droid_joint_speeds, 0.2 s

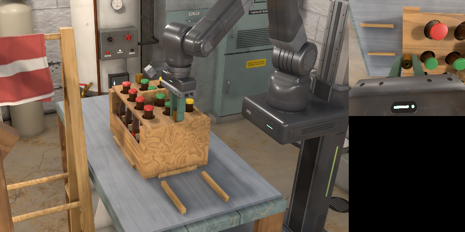R joints -20 38 84 0 58 13, 556 108 203, 0 0 -100, 12 -99 0, 24. Torso joints 528. Base. Camera 1049 1099 741, -39 -81 -44, -90 43 3

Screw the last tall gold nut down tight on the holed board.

[0.00, 0.00, 0.00, 0.00, 0.00, 2.08, 1.00, 0.000, 0.000, 0.000, 0.00]
